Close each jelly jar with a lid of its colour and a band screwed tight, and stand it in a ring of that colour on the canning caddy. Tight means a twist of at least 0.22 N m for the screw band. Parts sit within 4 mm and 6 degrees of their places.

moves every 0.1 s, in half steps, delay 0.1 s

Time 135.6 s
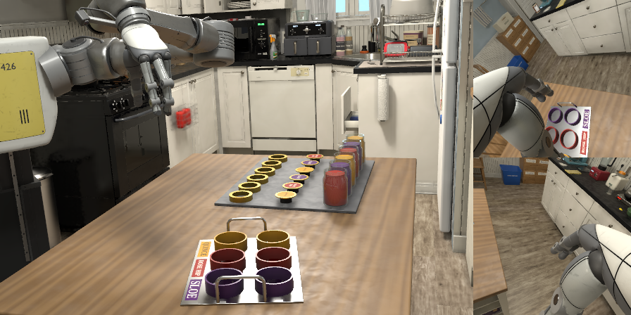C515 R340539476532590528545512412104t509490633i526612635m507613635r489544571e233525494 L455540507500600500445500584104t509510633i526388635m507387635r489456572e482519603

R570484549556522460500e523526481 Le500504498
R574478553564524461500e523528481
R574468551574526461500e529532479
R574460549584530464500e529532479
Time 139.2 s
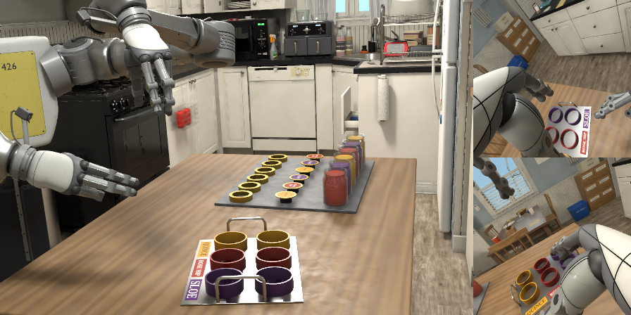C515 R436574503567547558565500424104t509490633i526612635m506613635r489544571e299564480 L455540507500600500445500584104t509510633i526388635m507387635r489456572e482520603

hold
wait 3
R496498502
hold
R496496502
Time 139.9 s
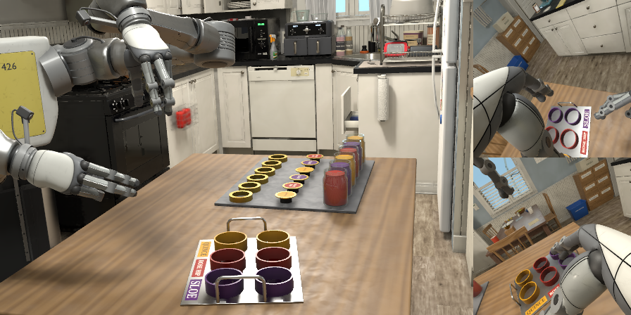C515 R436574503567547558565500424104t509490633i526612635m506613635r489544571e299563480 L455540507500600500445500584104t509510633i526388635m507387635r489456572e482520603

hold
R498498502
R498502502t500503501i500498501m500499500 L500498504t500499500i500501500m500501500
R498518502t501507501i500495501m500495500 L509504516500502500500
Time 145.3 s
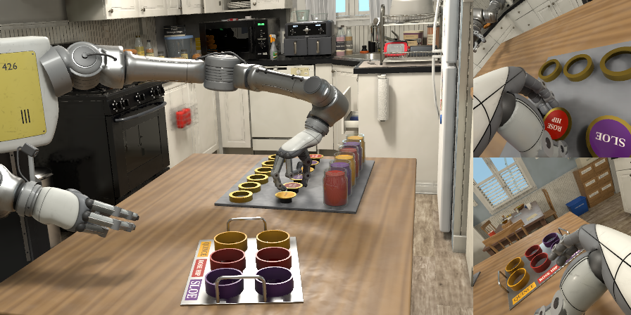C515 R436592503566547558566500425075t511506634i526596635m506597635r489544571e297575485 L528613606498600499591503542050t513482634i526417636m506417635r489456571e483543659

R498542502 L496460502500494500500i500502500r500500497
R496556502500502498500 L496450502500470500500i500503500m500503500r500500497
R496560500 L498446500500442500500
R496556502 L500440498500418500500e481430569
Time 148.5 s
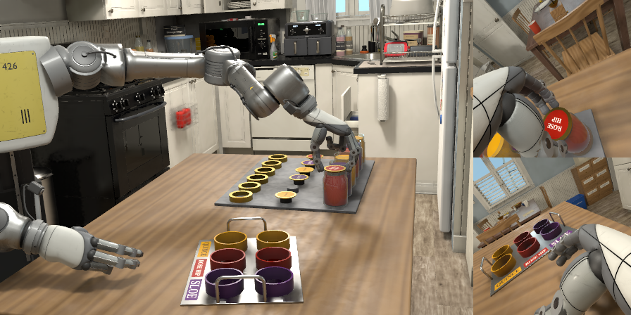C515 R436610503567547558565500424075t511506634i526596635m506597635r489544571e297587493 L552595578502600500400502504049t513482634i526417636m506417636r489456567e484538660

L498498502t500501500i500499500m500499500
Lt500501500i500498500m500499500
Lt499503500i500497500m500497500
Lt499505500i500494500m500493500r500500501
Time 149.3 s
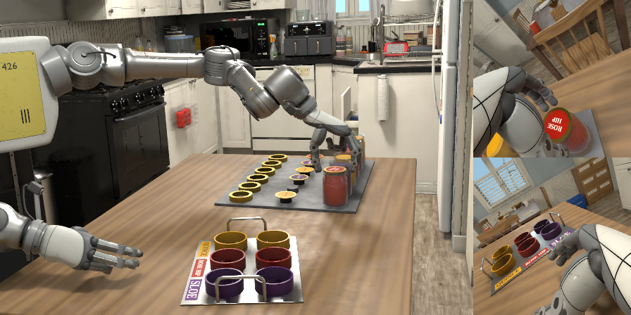C515 R436610503567547558565500424075t511506634i526596635m506597635r489544571e297587493 L552595578502600500400502504062t512488634i526410636m507410636r489456570e484538660

L490458504500498500500t500501500m500499499r500500501e500476502
L459462514500492500500t499504500i499496499m500496499
L423476525500484500500i499496500m500496500
L400492534500480502500
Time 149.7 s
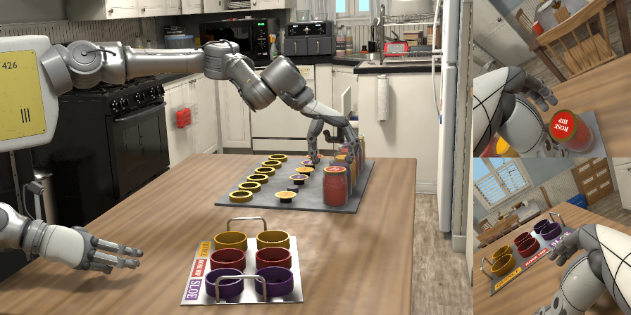C515 R436610503567547558565500424075t511506634i526596635m506597635r489544571e297587493 L546589580503600500400503500066t512490634i526408635m507408635r489456571e483531665

L390504535500480502500i500499500
L386512535500480504500
L386514537500478504500
L386518537502478504500e493484514
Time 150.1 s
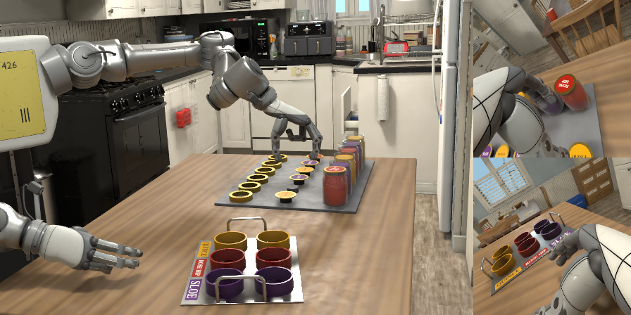C515 R436610503567547558565500424075t511506634i526596635m506597635r489544571e297587493 L523590587502600499401502484070t512492634i525406635m507406636r489456571e480526673

L388522537502478504500e496498508
L392530535502478504500e500514506
L400538534500480504500
L431542523500484502500
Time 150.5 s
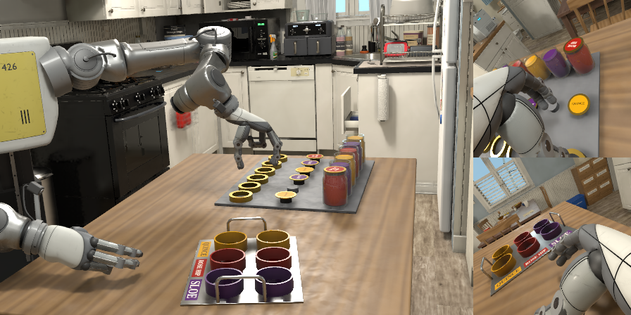C515 R436610503567547558565500424075t511506634i526596635m506597635r489544571e297587493 L500596595501600499405501469070t512492634i525406635m507406636r489456571e479527675

L464540510502490502500
L486530503
L494514502502498502500
hold
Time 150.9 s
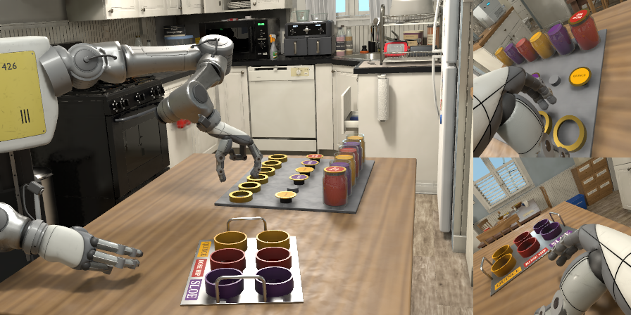C515 R436610503567547558565500424075t511506634i526596635m506597635r489544571e297587493 L494603597500600500407500462070t512492634i525406635m507406636r489456571e479533674

hold
hold
L498498500
hold
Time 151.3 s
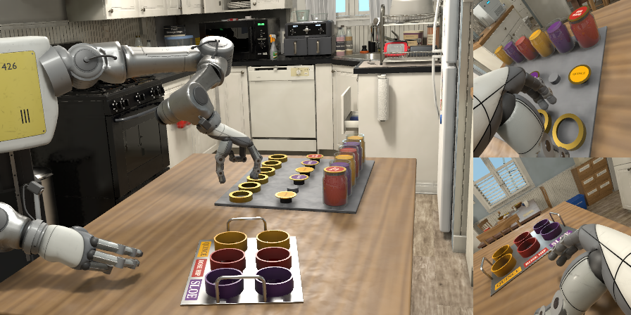C515 R436610503567547558565500424075t511506634i526596635m506597635r489544571e297587493 L493603597500600500407500462070t512492634i525406635m507406636r489456571e479533674

hold
hold
L498498500
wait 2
L498498502
hold
L498504502
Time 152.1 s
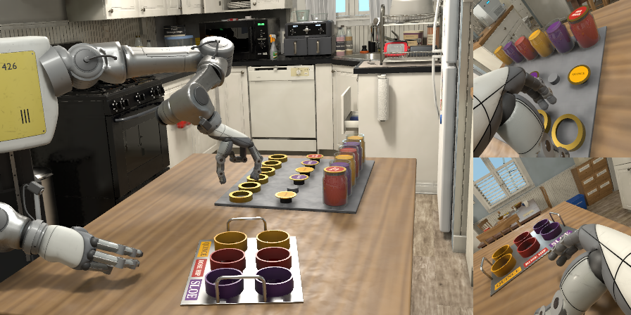C515 R436610503567547558565500424075t511506634i526596635m506597635r489544571e297587493 L494604597500600500407500462070t512492634i525406635m507406636r489456571e479533674

L498518504
L500530504
L500536504
L498536504
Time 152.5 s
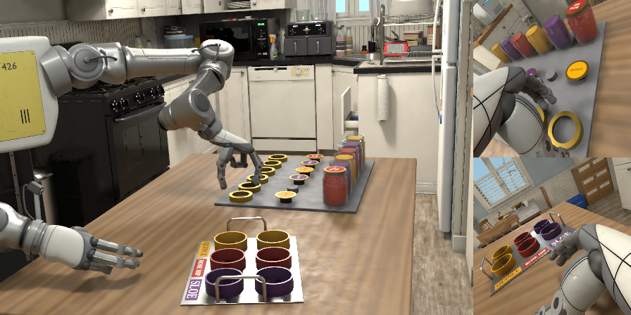C515 R436610503567547558565500424075t511506634i526596635m506597635r489544571e297587493 L494610598500600500407500462070t512492634i525406635m507406636r489456571e479537674

L496530502
L496520500t501496500i500504500m500504500
L498510500t501492500i500507500m500507500
Lt502489500i500510500m500510500
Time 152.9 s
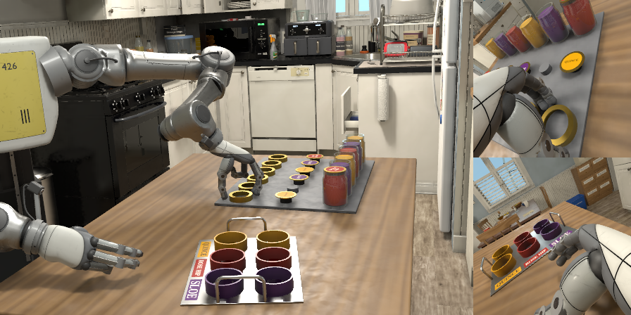C515 R436610503567547558565500424075t511506634i526596635m506597635r489544571e297587493 L494615598500600500407500462063t512488634i525410635m506410636r489456571e479541673

Lt501495500i500506500m500507500
Lt500491499i500504500m500504499r500500499
Lt502476496i499510499m500509497r500500497
Lt503463491i499517497m500515495
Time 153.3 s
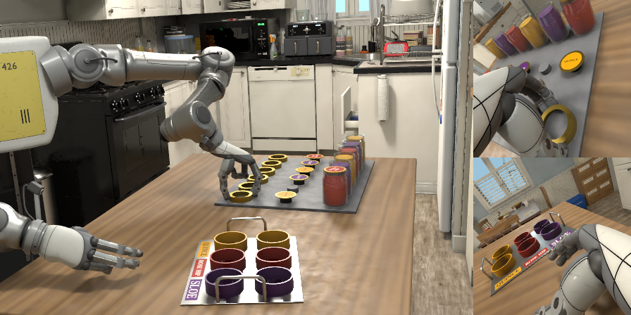C515 R436610503567547558565500424075t511506634i526596635m506597635r489544571e297587493 L494615598500600500407500462055t513484634i526414635m507414635r489456570e479541673

L496486502t503464491m500516495r500500497
L496462502t503463490i498521496m500519495r500500497
L514438495t503463490r500500497
L545424484500498500500t503463490r500500497
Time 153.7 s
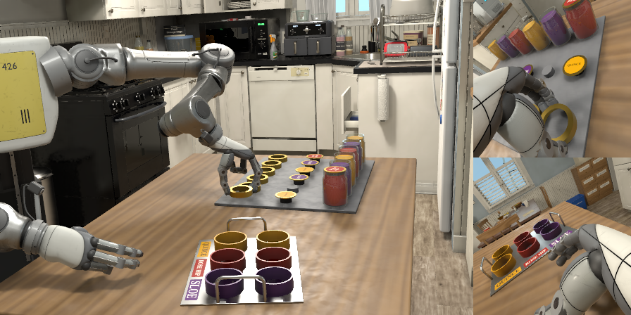C515 R436610503567547558565500424075t511506634i526596635m506597635r489544571e297587493 L495608597500600500407500462053t513483634i526414635m507415635r489456566e479536674

L571424475t503462490r500499497
L589436470500498500500t503462490r500499497e511476476
L600448466t503462490r500499497
L604452465t503462490r500499497
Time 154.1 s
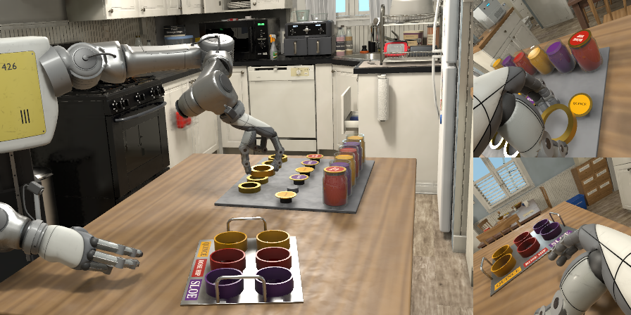C515 R436610503567547558565500424075t511506634i526596635m506597635r489544571e297587493 L514594591499600500408499461053t513483634i526414635m507415635r489455563e481530669

L602456464498498498500t503462490
L604458465t503462490r500499499
L604462465500498496500t504462490r500499499
L604466463500498496500t504462490
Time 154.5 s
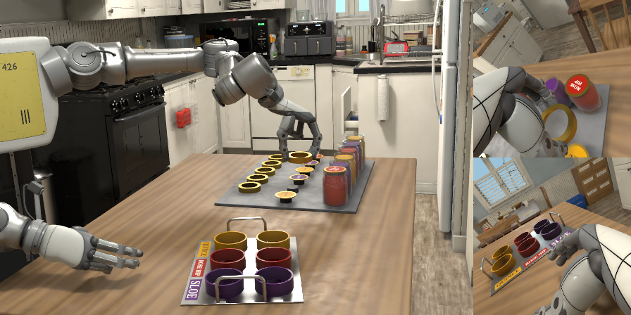C515 R436610503567547558565500424075t511506634i526596635m506597635r489544571e297587493 L537586584499600500409499460053t513483634i526414635m507415635r489454560e484534659

L588478468t504462490
L559496479t504462490
L530506491t504462490
L510508498t504462490
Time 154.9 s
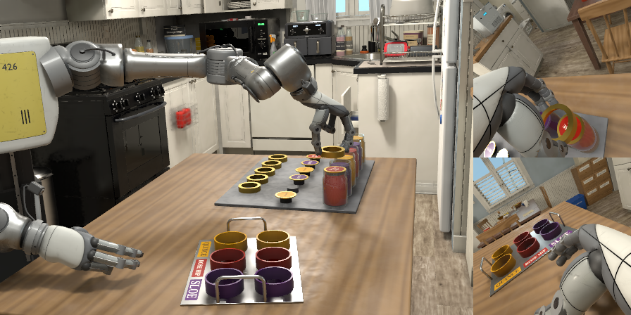C515 R436610503567547558565500424075t511506634i526596635m506597635r489544571e297587493 L552584579499600500409499459053t513483634i526414635m507415635r489454560e486537649

Lt504462490
L496502500t504462490
Lt504462490
Lt504462490
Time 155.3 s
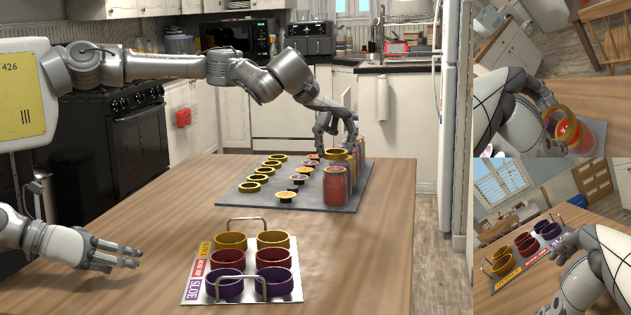C515 R436610503567547558565500424075t511506634i526596635m506597635r489544571e297587493 L552585578500600500409500459053t513483634i526414635m507415635r489454560e486538648

Lt504462490
L496506502t504462490m499518496
L496522502t504462490e500506494
L496532502t504462490
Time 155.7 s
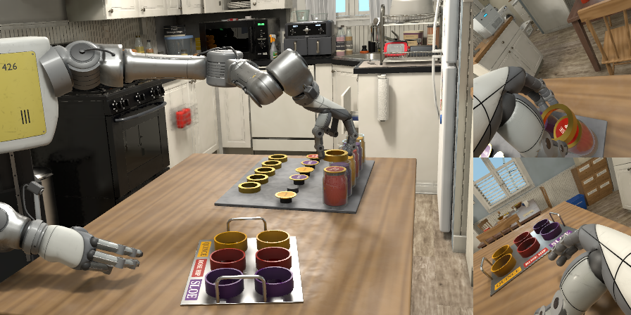C515 R436610503567547558565500424075t511506634i526596635m506597635r489544571e297587493 L552588579500600500409500459053t513483634i526414635m507415635r489454560e486539648

L496528502t504462489
L496522502t504463489
L496516500t504463490i498519497
L498510500500512500500t503463490
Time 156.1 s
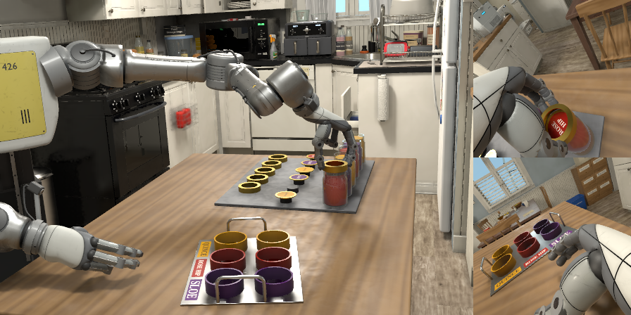C515 R436610503567547558565500424075t511506634i526596635m506597635r489544571e297587493 L552593578500600500409500459053t513483634i526414635m506415635r489454560e486541648

L498504502500536500500t503463490
L498502502500564500500t503464490
L496504502498586500500t503464490m500517495
L496504502498598500500t503464491
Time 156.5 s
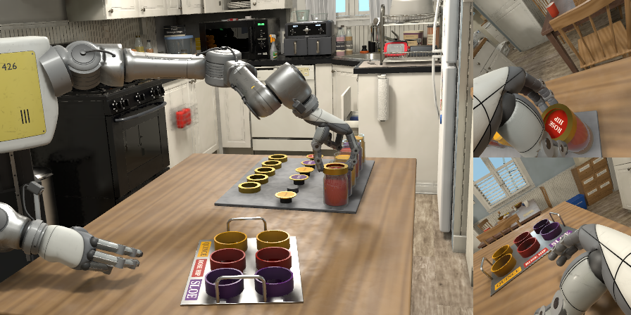C515 R436610503567547558565500424075t511506634i526596635m506597635r489544571e297587493 L552594579500600500400500501053t513483634i526414635m506415635r489454560e484537659

L496504502498602500500t503464491e490460550
L496504502498598500500t503464491
L496504502498590500500t503464491
L498504502500584500500t503464491
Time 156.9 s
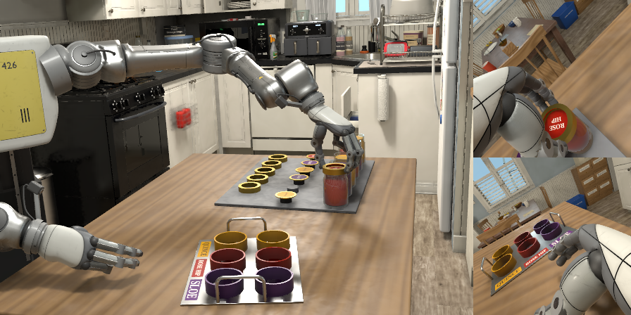C515 R436610503567547558565500424075t511506634i526596635m506597635r489544571e297587493 L552594579500600500426500567053t513483634i526414635m506414635r489454560e482529667

L498504502500580500500t503464490
L498504502500580500500t503464490
L498504502500586500500t503464490
L498502500500594502500t503463490i498520497m500518496
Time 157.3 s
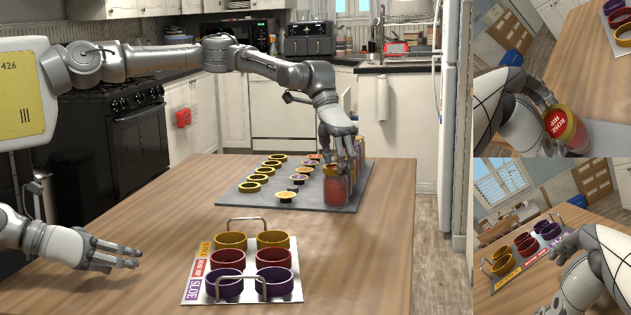C515 R436610503567547558565500424075t511506634i526596635m506597635r489544571e297587493 L552594579501600501477500597053t513483634i526414635m507415635r489454560e484532661

L496504498500592502500t503463489
L494504496498580502500t503463489
L492502496500554502500t503463489
Lt503463490
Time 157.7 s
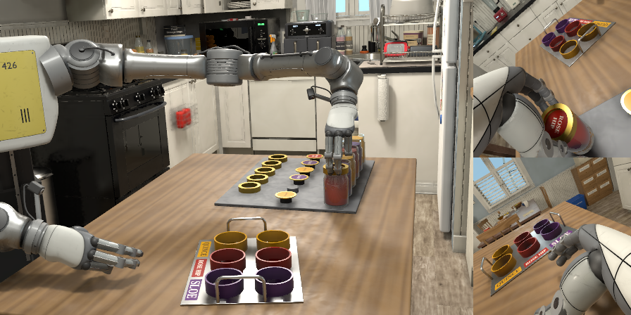C515 R436610503567547558565500424075t511506634i526596635m506597635r489544571e297587493 L553594579500600499532501595053t513483634i526415635m507415635r489454560e487538641

L492502500502506500500t503463491i498519497m499517496
Lt503464491i498518497m499516496
Lt503465491i498517497
L494490498t503466492m500515496
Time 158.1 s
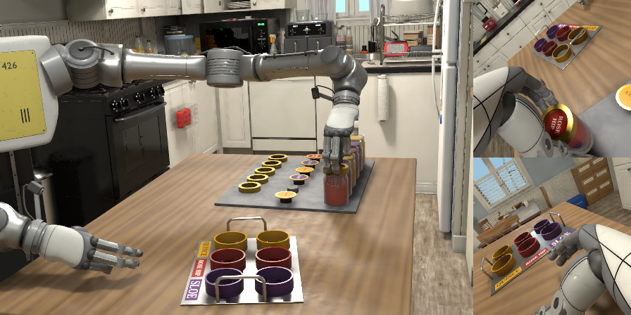C515 R436610503567547558565500424075t511506634i526596635m506597635r489544571e297587493 L552594579501600500535500594053t513484634i526415635m506415636r489454560e487538640

L494468500t503467492i498516497m500514496
L488452501500494500500t503467492
L478452507498488500500t503467492
L454464506498484500500t503467492i498517497m500515496
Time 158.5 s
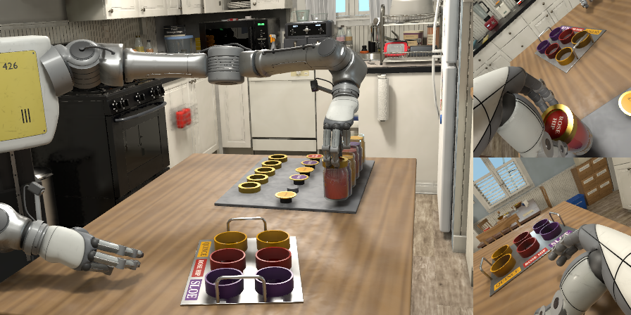C515 R436610503567547558565500424075t511506634i526596635m506597635r489544571e297587493 L551588579500600500531500595053t513484634i526415635m507415635r489454560e487535646

L422478501500476500500t503466492e484464601
L394486487500470500500t503466491e475448605
L383492473498468502500t503466492e474444581
L382494457498466502500t503466492
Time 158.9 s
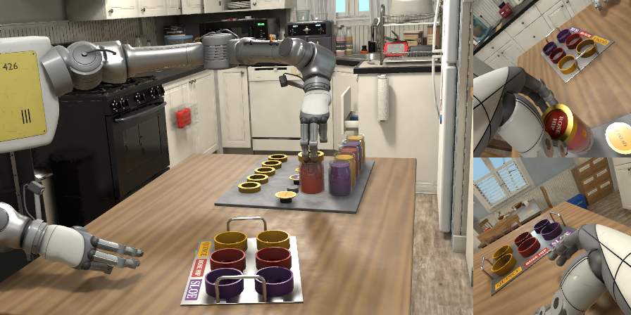C515 R436610503567547558565500424075t511506634i526596635m506597635r489544571e297587493 L531585576501600501511499599053t513483634i526415635m507415636r489454560e481524668

L384498445498466502500t503465491
L387500439498466502500t503465491
L391500435498466500500t503465491i498518497
L393498429498466500500t503465491m500516496
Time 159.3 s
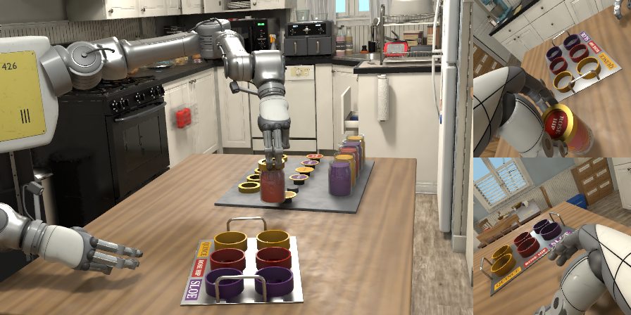C515 R436610503567547558565500424075t511506634i526596635m506597635r489544571e297587493 L508586563501600501485499599053t513483634i526415635m507415636r489454560e480520671

L395500425496466502500t503465491
L399500425496464500500t503465491
L399502423498464500500t503465491
L401502422498466500500t503465491
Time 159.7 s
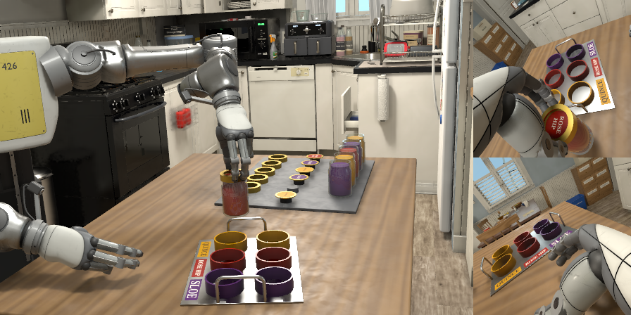C515 R436610503567547558565500424075t511506634i526596635m506597635r489544571e297587493 L486587547500600500460500591053t513483634i526415635m507415636r489454560e484534659

L403504422500466500500t503466491m499515496
L401504422500466500500t503466492i498517497
L401504420500466500500t503466492
R504498506 L405506422500466500500t503465491e477560349
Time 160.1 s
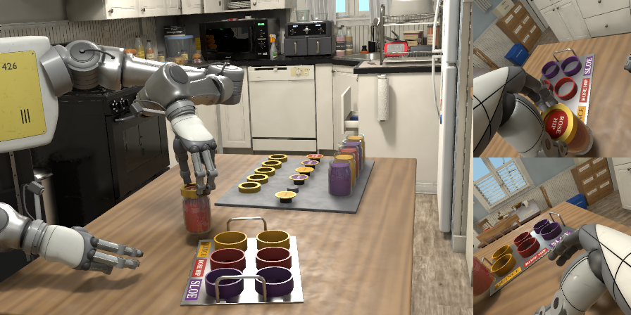C515 R436610503567547558565500424075t511506634i526596635m506597635r489544571e297587493 L466589529500600500438500578053t513483634i525415635m506415636r489454560e485552631

R519498519 L409510424500466500500t503465491e466546352
R533496531 L425516437500472500500t503465491i499518497m500516496e461538378
R540496540 L454526464500486500500t503465491e471528431
R542496542e549508516 L479528487500496500500t502465491
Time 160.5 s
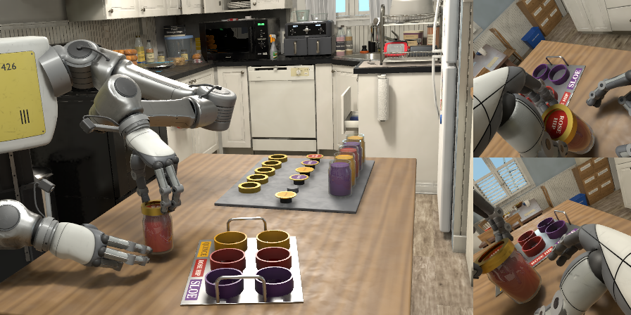C515 R444610510567546558566500424075t511506634i526596635m506597635r489544571e304590496 L450594516500600500423500564053t513483634i526415635m507415636r489454560e478561607

R540496540e545506514 L494518500t502465491
R529496527t500503500i500496500m500497500e536506512 L498506502t502466492m500515496
R513500513t501506500i500492500m500493500e520506507 Lt502466492
R502498504t501509500i500490500m500490500e510502502 L498496500t502466492i498517497
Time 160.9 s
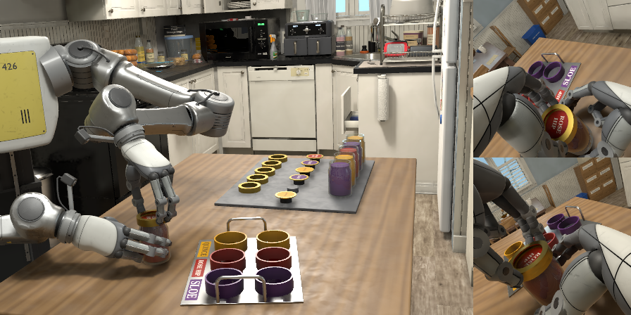C515 R449610515567547558565500424069t512508634i525593635m506594635r489544571e311592499 L450596516500600500423500564053t513483634i526415635m507415636r489454560e477562606

R498498502t502511500i500489500m500489500e504498500 Lt502466492
Rt502511500i500489500m500489500e504498500 Lt502466492
Rt500503500i500498500m500498500 Lt502466492
Rt501519497i499491499m500491497r500500498 Lt503466491
